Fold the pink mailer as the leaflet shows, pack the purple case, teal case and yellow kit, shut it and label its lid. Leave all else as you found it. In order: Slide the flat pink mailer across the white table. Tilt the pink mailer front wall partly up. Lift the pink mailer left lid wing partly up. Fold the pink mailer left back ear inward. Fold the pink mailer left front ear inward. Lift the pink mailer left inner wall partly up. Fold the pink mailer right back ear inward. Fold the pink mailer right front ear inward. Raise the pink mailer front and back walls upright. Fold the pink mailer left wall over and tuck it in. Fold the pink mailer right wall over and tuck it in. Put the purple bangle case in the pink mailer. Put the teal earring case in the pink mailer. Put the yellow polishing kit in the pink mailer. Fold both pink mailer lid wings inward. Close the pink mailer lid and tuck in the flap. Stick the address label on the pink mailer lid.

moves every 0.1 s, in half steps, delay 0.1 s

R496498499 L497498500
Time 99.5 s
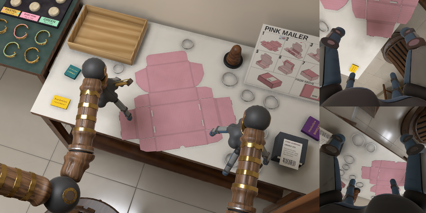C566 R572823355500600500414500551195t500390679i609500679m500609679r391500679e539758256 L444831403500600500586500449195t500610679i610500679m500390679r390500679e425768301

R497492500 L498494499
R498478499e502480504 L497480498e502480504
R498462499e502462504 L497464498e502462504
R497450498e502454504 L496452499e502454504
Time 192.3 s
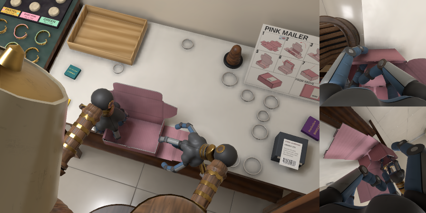C566 R510851365442573535425434512006t500534621i582500679m500560679r419501679e499787249 L447865392500600501453499588000t500465622i534502684m503465680r465500679e392787303

R472486504507466464500
R476492511504462466500
R480494513501462469500
R485492510499462470500
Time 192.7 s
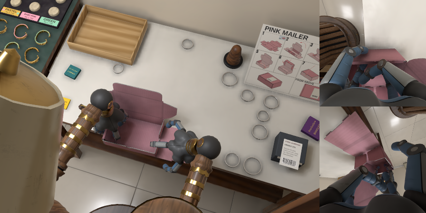C566 R505848366457587525410460484005t500535621i582500679m500560679r419501679e500787250 L446865392500600501453500588000t500465622i534501684m504464680r465500679e392787303

R485488507501464472500 L499498498
R483488508501466472500
R480488510499468470500
R472488517496470470500
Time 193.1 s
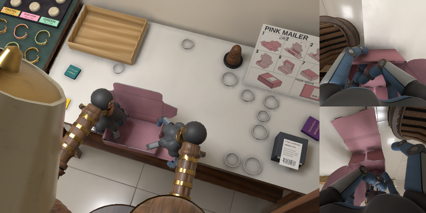C566 R502846368472595515411480460006t500534621i582500679m500560679r419501679e502787255 L446865392500600501453499588000t500465622i534502684m503464680r465500679e392787303

R454494529494478469500
R434504542488486469500
R417512550485496471500
R417512550483504475500
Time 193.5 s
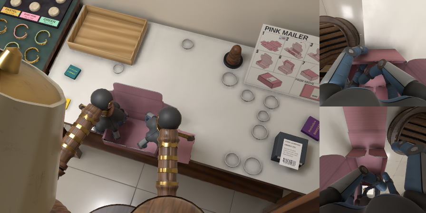C566 R492847375491599506413495450005t500535621i582500679m500560679r419501679e502787270 L446865392500600501453499588000t500465622i534502684m503464680r465500679e392787303

R448506531490504485500
R482500509
hold
R503498495501500502500
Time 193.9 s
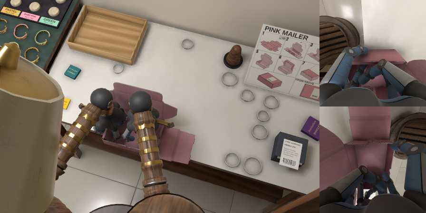C566 R483848381501600500412501452006t500534621i582500679m500560679r419501679e501786278 L446865392500600501453500588000t500466622i534501684m503464680r465500679e392787303

Ri485500500m500489501r514499500
Ri482500500m500492502r514499501
Ri483500500m500492502r513499502
Ri486500500m500490501r511499502
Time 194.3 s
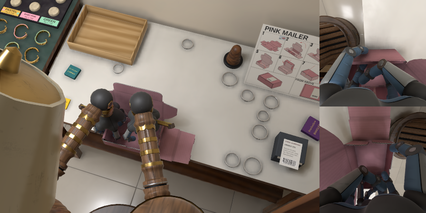C566 R483848380500600500412500452000t500535621i569500679m500553680r430500680e501786278 L446865392500600501453499588000t500465622i534501684m503464680r465500679e392787303

Ri490500500m500489499r511500501
Rm500488499r513500501
Ri497500500m500489499r513500500
Rm500492499r513500500
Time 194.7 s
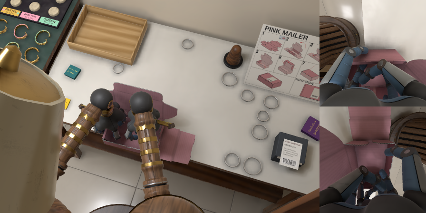C566 R483848381500600500412500452000t500534621i558500679m500541680r443500681e501786278 L446865392500600501453499588000t500465622i534501684m503464680r465500679e392787303

Rr513500499
Rr513500498
Rr513500498
hold
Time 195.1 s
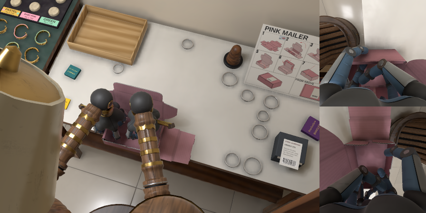C566 R483848381500600500412500452000t500534621i558500679m500535679r458500680e501786278 L446865392500600501453499588000t500465622i534501684m503464680r465500679e392787303

hold
hold
hold
hold
R500498497
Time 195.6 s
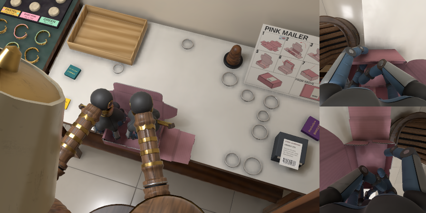C566 R483848381500600500412500452000t500535621i558500679m500535679r465500679e501786278 L446865392500600501453499588000t500465622i534501684m503464680r465500679e392787303

hold
hold
hold
hold
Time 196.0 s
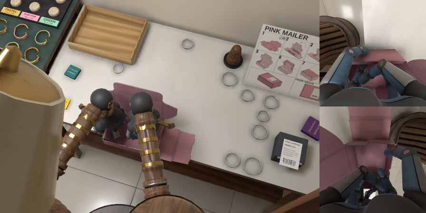C566 R483848380500600500412500452000t500534621i558500679m500535679r465500679e501786278 L446865392500600501453499588000t500466622i534501684m503464680r465500679e392787303

R484530512
R470562526498498501500
R473578524t500500501
R486580514501498502500
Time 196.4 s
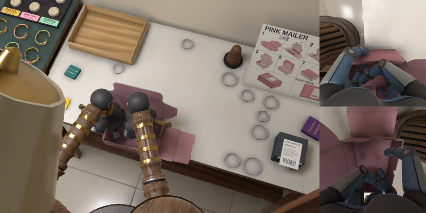C566 R479862385500600499413499451000t500535622i557500679m500535679r465500679e501785283 L446865392500600501453499588000t500465622i534501684m504464680r465500679e392787303

R492570503
R498554497
R499540496
R502536496m499500500 L496500498
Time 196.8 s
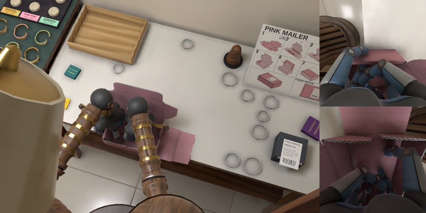C566 R478870386499600499413499451000t500535622i559500678m501535678r467500678e500784285 L446864392500600501453499588000t500465622i533502684m503465680r465500679e392787303

R502538496i497500501m497500500r497500501 L477504506498498501500
R505538493i495500502m495500501r495501502 L460506514498496501500m496501499
R507536492i493500503m493500503r493501504 L460504514i498500500m494502497
R508536491i493500503m492498502r494502504 L463502511500498500500m495506496r502503500
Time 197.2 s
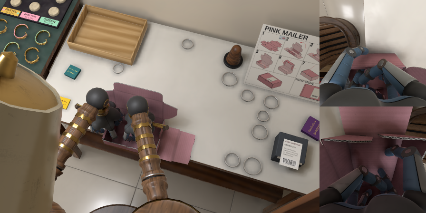C566 R478870386499600498413498451000t500534622i558501678m500536679r465501678e501783287 L441865393501600500452500588000t500465622i531501683m495456681r459493680e391787302

R509538493i493499503m492496502r496501504 L465502510m500513495r509510498
L467502510m508517495r515512497
R508540494 L470498511m511518495r517512495
L473494508
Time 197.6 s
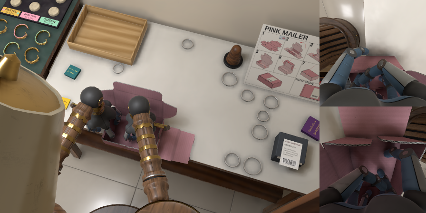C566 R478869386498600499413498451000t500535622i553503679m496537680r462503680e501784286 L438864394502600500452501588000t500465622i530501683m491456681r456492682e390787302

L478492507r517511494
L482488506
Lr516510494
hold
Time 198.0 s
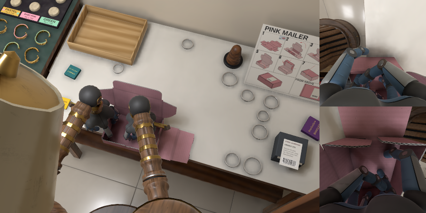C566 R478869386497600499413497451000t500535622i553503679m496537681r462503680e501784286 L437864395501600500452500588000t500466622i530501683m493458681r457494681e390787302

L490500503502498506500r516511494
L494510502503498510500
R505542491 L498520501503500513500
R504542492 L500528500505500516500r515510495
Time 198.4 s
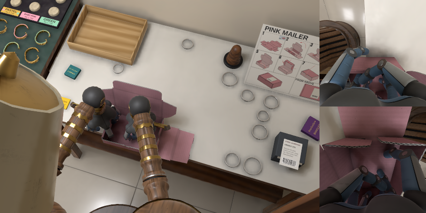C566 R478869386498600499413497451000t500535622i553503679m496537681r462503680e501784286 L438865394496600501452497588000t500465622i530501683m496462679r461497679e392787303

L500528500503498513500
R502542493 L502520499
R501542494 L505520496t500501508r511509496
R499542496 L511522494t500504511r512510495
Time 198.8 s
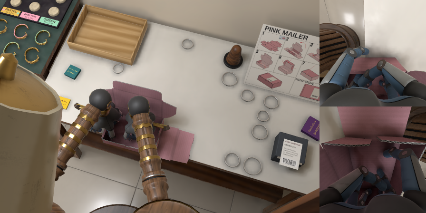C566 R478869386498600499413498451000t500535622i554501680m497535680r463500680e501784287 L439867394492600502452494587000t500464615i530501683m498465678r465498678e393787304

L517522492501500507500t500506514m505510496r512509495
L521522491503500510500t500508517m505510496
L522520493t500508517
L517516492501498504500
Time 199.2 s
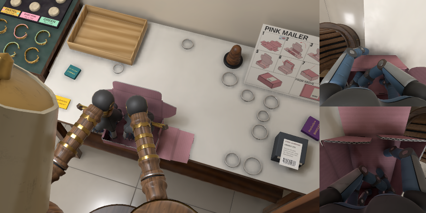C566 R477870386499600499413499451000t500535622i556500680m496532680r464500679e500784287 L442867393490599503452493587000t500466620i530501683m504474675r474506675e394787305

L503498498497498492500t500500504
Ri502499499m507504499r502499500 L493482501494500482500t500497501
Ri504497498m512508499r503498499 L490486503496500485500t500496498
R504540489i506496498m512508499r503496499 Lt500497497
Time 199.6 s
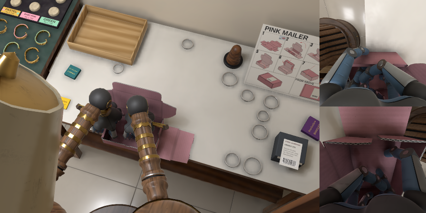C566 R477870387499600499413499451000t500535622i558502678m499533678r466502678e500784287 L442864393500600500451500587000t500465624i530501683m504475674r476506674e392787302

Ri503494500m512509500r502494501 Lt500500498
Ri500493503m508510503r500493503 L502498499t500501499
R502498499i493491503m504508504r501492502
Lt500501500
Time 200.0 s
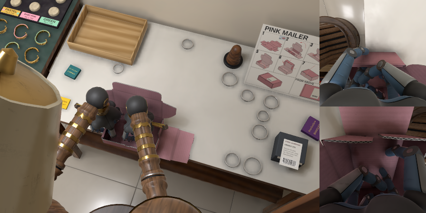C566 R477870387499600499413499451000t500535622i559497678m509540678r467497678e500784287 L442864393500600500451500587000t500465622i530501683m504475674r476506674e392787302

Ri498504501m489494501r498503501
Ri501509501m488490500
R501506494i503512500m488490499
Ri504512500m488489498
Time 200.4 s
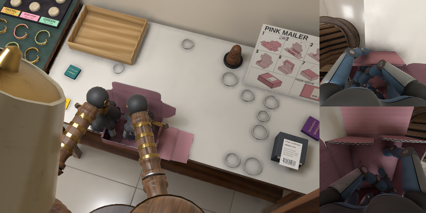C566 R477870387499600500413499451000t500535622i556500679m498533679r466500679e500784287 L442864393500600500451500587000t500465622i530501683m504475674r476507674e391787302

R501518489i505511500m492492498r498501500 L500502497
R503536485502500499500i505506501m500499500r497501500
R502542480i506501502m508506501r496501501
R502540480500502500500i500493503m512511502r499500502 L502502499499500498500
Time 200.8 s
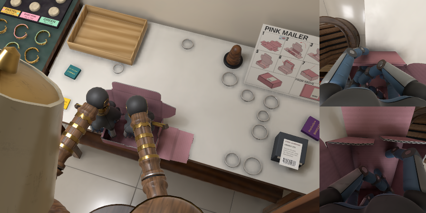C566 R478870387500600501413501450000t500534622i557505676m492527677r465500677e500783287 L442864393500600500451500587000t500465622i530501683m504475674r476507674e391787302

R502540483500502500500i498489503m512512503r501500503
Ri496488503m512514504r505500502
Ri494488502m511517504r507501501
Ri493488502m508516505r507502501
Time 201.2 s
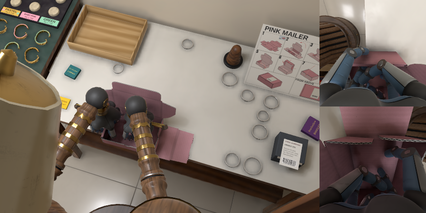C566 R477870387500600500412501452000t500535622i557502678m505534677r466499678e500784287 L442864393501600500451500587000t500465622i530501683m504475674r477507674e392787302

Ri493488502m502514504r507503501 L503500500
L504500502
Ri503498502m490499502r491501502
Ri507497503m488495502r488501503
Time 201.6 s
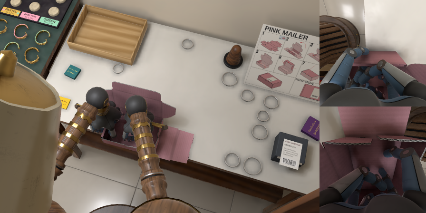C566 R477870387500600499412500452000t500535622i554501678m504536677r473500677e500783288 L443864393501600500451500587000t500465622i530501683m504475674r477507673e392787303

Ri509497503m488492501r488501503
Ri511497503m488492501r485503505
R508526494i514498503m488493501r483505506
R508486494i516498502m491500502r483506505
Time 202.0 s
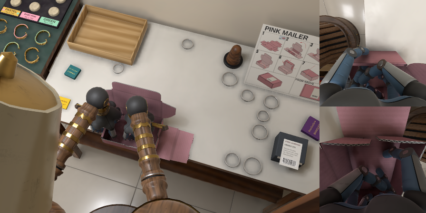C566 R477870386500600499413499451000t500535622i552500677m496527677r469499676e500784287 L443864393501600500451500587000t500465622i530501683m504475674r477507673e392787303

R508442494i507500502m505510502r495501503 L498486501
R509406495m510510501r502498500 L492444503
R519398485506500498500i494502500m509506501r507497499 L496416501501502502500
R532424470511500494500i496501500m502501500r504499499 L522436495
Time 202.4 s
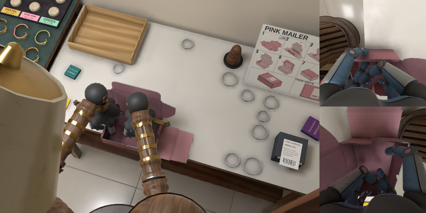C566 R481852384501600503413502451000t500535622i560500679m500536679r463500680e501785281 L443852394500600501451500587000t500465622i530501683m504475674r477507673e392787302

R524464476508498494500r503500499 L528474493
R510492490i498500500
hold
hold
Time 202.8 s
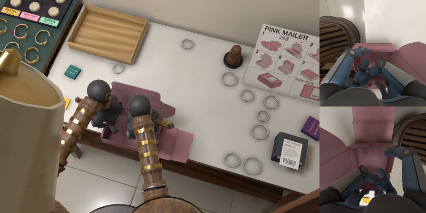C566 R484850382503600505413505451000t500535622i558500679m500535679r465500679e501786276 L446851394500600500452500588000t500465622i530501683m504475674r477507673e393787304

hold
hold
R512486486506500498500 L515490493
R524476476511500494500 L531486491
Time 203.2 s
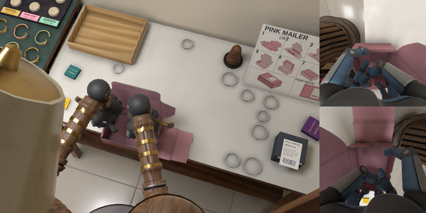C566 R485848381504600508413508451000t500535622i557500679m500535679r465500679e501786274 L448850394500600500452500588000t500465622i530501683m504475674r477507673e393787304

R538478457521500491500 L545500490
R547484440533502487500 L553520489
R551486429538504483500 L551534490
R558490429540506476500e510484347 L526558495
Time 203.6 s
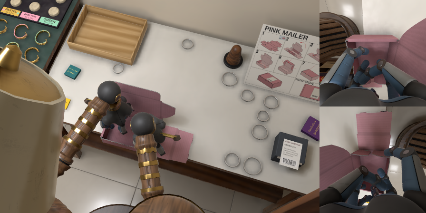C566 R494844371513596527414524455000t500534622i557500679m500535679r465500679e500787249 L457854392499600500452500588000t500465622i530501683m504475674r477507673e397786307

R565500431541506471500e519474353 L499582498
R567522437538502465500 L484582502
R568544444535500460500 L478566502
R560560447532494462500 L483548501
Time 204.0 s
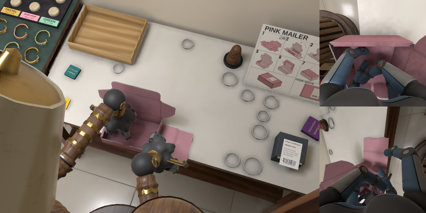C566 R510848358535579550423555468000t500535622i557500679m500535679r465500679e503780221 L456869392499600500452500587000t500466622i528499682m504475674r477507673e397786308

R554566449529488469500 L492542499
R552566449527484479500 L493540498
R550558450526480487500
R531536465516484495500
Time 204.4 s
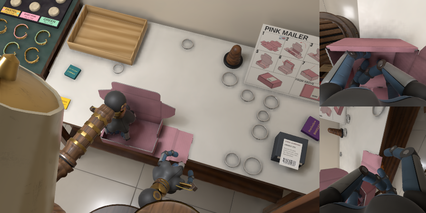C566 R523861346539560570437573473000t500535622i557500679m500535679r465500679e505774206 L455871392497600500451499587000t500465622i517499675m504475674r477507673e398786309

R510514487
L494530499
hold
hold
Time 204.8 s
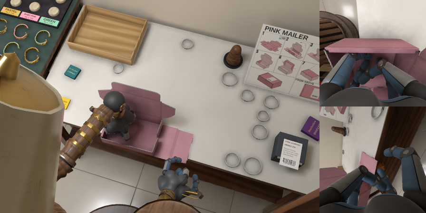C566 R523861346538559572437573473000t500535622i557500679m500535679r465500679e506773204 L456871392499600500451500587000t500465622i514500674m505475674r477507673e398786309

hold
hold
R499502506
hold
hold
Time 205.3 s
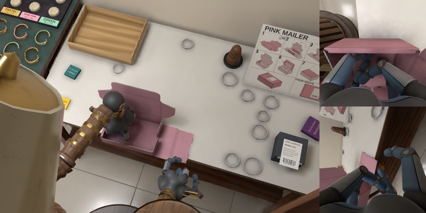C566 R523862346538559572437573473000t500535622i557500679m500535679r465500679e506773205 L456871392499600500451500587000t500465622i513500674m505476673r478508673e397786308

hold
hold
R499528511
R500552523
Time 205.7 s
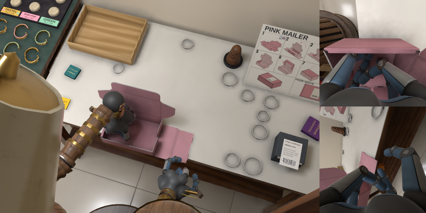C566 R523864347538559572437573473000t500534622i557500679m500535679r465500679e505774206 L456871392499600500451500587000t500465622i513500674m505476673r478508673e397786308

R506546536
R510524545
R511494543
R509466534
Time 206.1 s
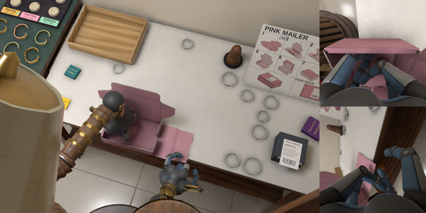C566 R525869356538558572438573474000t500535622i557500679m500535679r465500679e505778215 L456871392499600500451500587000t500465622i513500674m505476673r478508673e397786308

R504450525
R500440523
R493438521500502503500m499499500
R488440520499504506500
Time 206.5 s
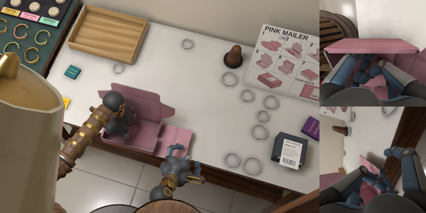C566 R525856361538559571436572473000t500535622i557500679m501536679r465500679e508778214 L456871392499600500451500587000t500465622i513500674m505476673r478508673e397786308

R482442519499506508500m498497499
R474446518500506510500m497496499
R465452520499506511500m496494498
R460458521497506515500
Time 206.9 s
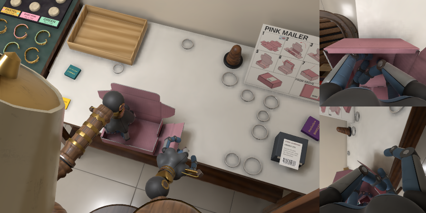C566 R519845364536563569430567475000t500535622i557500679m502535679r463501680e509778215 L456871393499600500451500587000t500465622i512500673m505476673r478508673e397786308

R456462522495506519500m494494498r502499499
R453466524493504523500m491496498r507497498
R451476528488502527500m491498499r507498498
R451488528485500530500m495503500r502500500
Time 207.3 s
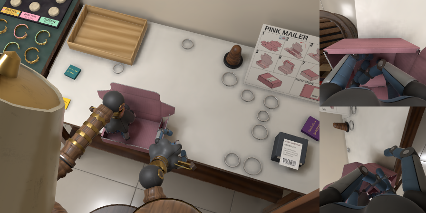C566 R509839369525573564419551473000t500535622i557500679m494530677r468499678e509780221 L456871393499600500451499587000t500465622i512501673m504477673r478508673e397786308

R455496530481496528500m501508502r499501500
R459502529477492526500m507512503
R462506530474490525500m512513504
R465510527474490525500m513511503r499500501
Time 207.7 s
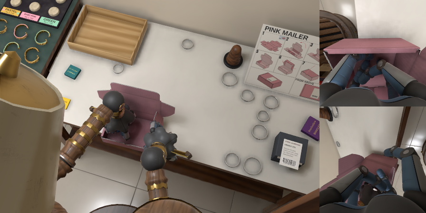C566 R501840374508584553413532462000t500535622i557500679m501538679r466500678e508784234 L456871393499600500451499587000t500465622i512501673m504477673r478508673e397786308

R472516522475490527500m510506502
R478520520477492529500m501499501
R484524518477492529500m490492499
R485528517478492527500m488489498
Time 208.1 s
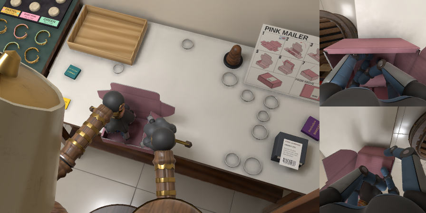C566 R495844378487592537412506453000t500535622i557500679m509537680r465500679e506787248 L456871393499600500451499587000t500465622i512501673m504477673r478508673e397786308

R485534517477494526500m488488496
R487540516477494526500m488493496
R488546517475494523500m488502498r500500499
R490552513474496515500m492512502
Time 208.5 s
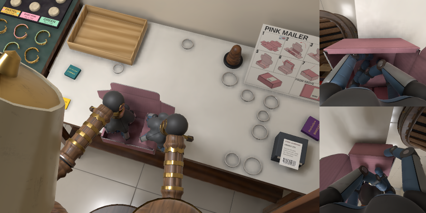C566 R492853380467593519416481449000t500534622i557500679m494525674r466500679e504787264 L456871393499600500451499587000t500465622i512501673m504477673r478508673e397786308

R491552507479498496500m500515506
R494548502484500477500m507510505r496501502
R503536498487500467500m509502502r495500502
R512524496490500465500m506498500r495499503
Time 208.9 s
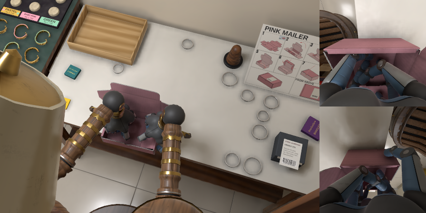C566 R491863381477597506414483451000t500535622i557500679m496538680r464502679e503786273 L456871393499600500451499587000t500465622i512501673m504477673r478507673e397786308

R518514494490500465500m503497499r497497502
R518508494491500466500r500495501
R513502497495500478500m503496499r505494498
R506498501498500491500m505495498r510493496
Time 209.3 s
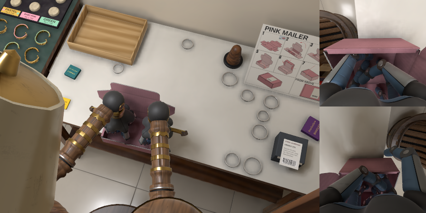C566 R495865380499600501413500452000t500535622i557500679m499536679r461500681e501786276 L456871393499600500451500587000t500465622i512501673m504477673r478507673e397786308

Rm505493498r511494495
R502500499r512495495
Rm503494498r512497495
R514502502500498500500m501494498r512499495
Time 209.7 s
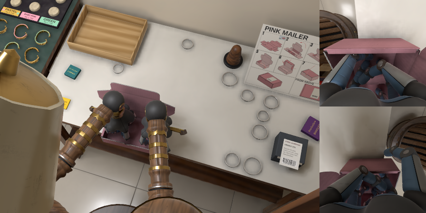C566 R495865380500600501413500451000t500535622i557500679m502534679r465498679e501786276 L456871393499600500451500587000t500465622i512501673m504477673r478507673e397786308

R525504503 L491526495
R534504498499498498500m498499500r500501500 L489526496
R538506493m499495498r501497500 L486526496
R538506490m502488496r504490499 L485526497
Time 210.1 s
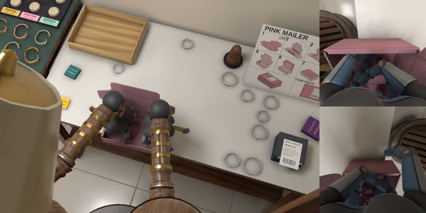C566 R499864380499600500414499449000t500535622i557500679m493546682r459510680e502786277 L456871393499600500451499587000t500465622i511500673m504476673r478507673e397786308

R534506491m509483495r510488497 L485526497
R532502492m513482495r517488495 L483526495
R529498492r517487495 L482526496
R527494492
